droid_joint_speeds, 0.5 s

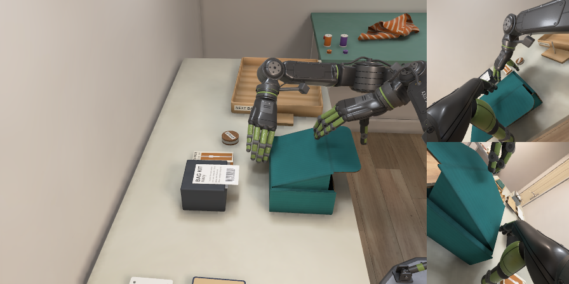R joints 85 24 -65 38 113 -79 -80, 653 -161 57, 19 17 -97, 4 98 18, 96, tips 15 -12 123, 21 106 124, 4 107 126, -12 106 121, -28 104 102. L joints 109 7 -87 103 62 -89 88, 463 -90 149, 19 -2 -98, -97 14 -19, 96, tips 15 12 123, 21 -105 124, 4 -107 125, -13 -107 122, -28 -104 102. Torso joints 228. Base. Camera 738 767 748, 5 -81 -58, -100 -3 -4

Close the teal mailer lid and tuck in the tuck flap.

[-0.03, 0.07, -0.01, 0.14, 0.01, 0.04, 0.06, 0.00, 0.000, 0.000, 0.000, 0.000, 0.000, 0.000, 0.000, 0.000, 0.000, 0.000, 0.000, 0.000, 0.000, 0.000, 0.000, -0.08, -0.01, -0.08, -0.10, -0.13, 0.10, -0.05, 0.00, 0.000, 0.000, 0.000, 0.000, 0.000, 0.000, 0.000, 0.000, 0.000, 0.000, 0.000, 0.000, 0.000, 0.000, 0.000, 0.003, 0.000, 0.000, 0.000]
